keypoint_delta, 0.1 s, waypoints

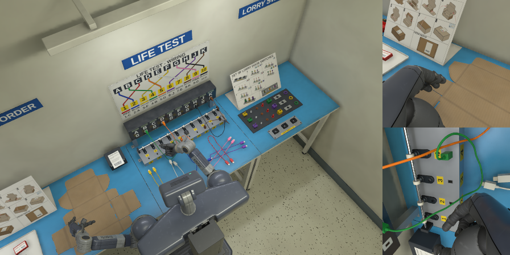R -270 1683 943, -97 9 22, 13 98 17, 11, tips 15 28 124, 15 66 125, 6 43 72, -10 40 64, -22 40 57. L -696 1675 464, 10 77 63, 99 0 -15, 96, tips 15 12 123, 21 -106 124, 4 -106 125, -13 -107 122, -28 -104 102. Base. Camera 1855, -4 84 54, 100 5 0

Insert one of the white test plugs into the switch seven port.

R528505457505558500518534522t500500500i500500500m500501503r500500501l500500502 L500500500499501500499500500 B500500500
